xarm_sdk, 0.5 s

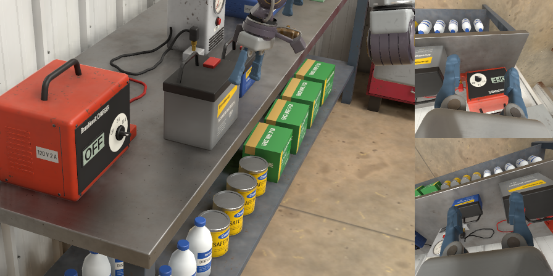R 310 29 316, 0 0 -100, 0 100 0, 72. L 300 377 275, 14 21 -97, 20 95 24, 68. Camera -108 1595 874, 32 -80 -50, -92 -39 5
right.set_servo_cartesian([309.8, 29.5, 316.1, -180.0, 0.1, -180.0])
right.set_gripper_position(850)
left.set_servo_cartesian([299.5, 377.1, 274.9, 166.2, 5.3, 167.1])
left.set_gripper_position(801)

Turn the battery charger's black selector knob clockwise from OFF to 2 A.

right.set_servo_cartesian([309.9, 29.4, 316.1, -180.0, 0.0, -180.0])
left.set_servo_cartesian([400.7, 387.3, 220.9, 137.8, 4.0, 135.3])
left.set_gripper_position(352)
